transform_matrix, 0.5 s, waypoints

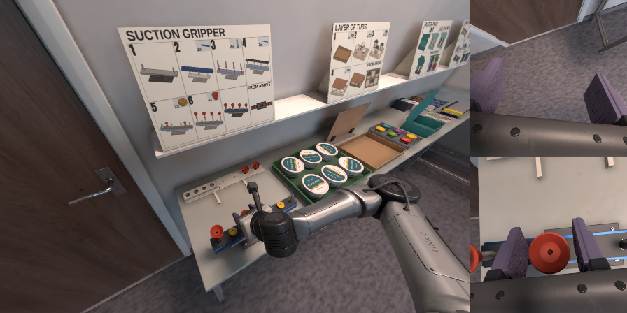R 460 -168 148, 72 9 -69, 13 -99 1, 52. L 293 457 370, 62 -4 -79, -34 -91 -22, 94. Base. Head -24 42. Camera 237 -34 635, 68 -30 -67, -41 -91 0
right matrix: 0.681 0.125 0.722 0.460 0.090 -0.992 0.087 -0.168 0.727 0.005 -0.686 0.148; gripper: 0.052
left matrix: 0.710 -0.340 0.617 0.293 -0.402 -0.915 -0.042 0.457 0.578 -0.218 -0.786 0.370; gripper: 0.094
base: 0.000 0.000 0.000
head: -0.418 0.729

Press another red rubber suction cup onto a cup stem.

right matrix: 0.681 0.125 0.721 0.467 0.090 -0.992 0.087 -0.174 0.726 0.006 -0.687 0.194
left matrix: 0.710 -0.340 0.617 0.294 -0.402 -0.915 -0.042 0.457 0.578 -0.218 -0.786 0.370
head: -0.416 0.730
